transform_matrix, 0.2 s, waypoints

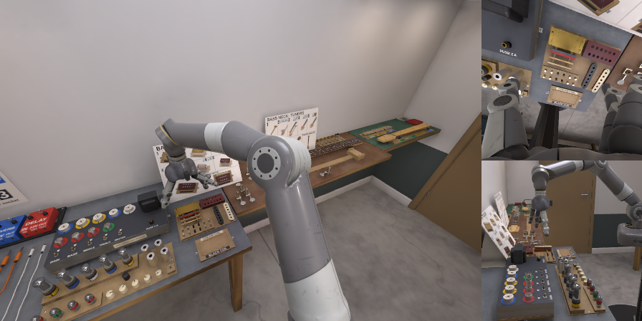R 587 349 179, -1 0 -100, 59 -81 0, 152, tips 0 -93 176, 30 124 158, 0 90 178, -30 124 158. Base. Camera 28 153 746, 81 -4 -58, -5 -100 0
matrix: 0.810 0.587 -0.006 0.587 0.587 -0.810 -0.001 0.349 -0.005 -0.003 -1.000 0.179; gripper: 0.152; thumb: 0.000 -0.093 0.176; index: 0.030 0.124 0.158; middle: 0.000 0.090 0.178; ring: -0.030 0.124 0.158
base: 0.000 0.000 0.000

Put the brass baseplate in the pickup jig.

matrix: 0.810 0.587 -0.006 0.595 0.587 -0.810 -0.001 0.353 -0.005 -0.003 -1.000 0.178; gripper: 0.141; thumb: 0.000 -0.082 0.176; index: 0.030 0.125 0.157; middle: 0.000 0.080 0.178; ring: -0.030 0.125 0.157
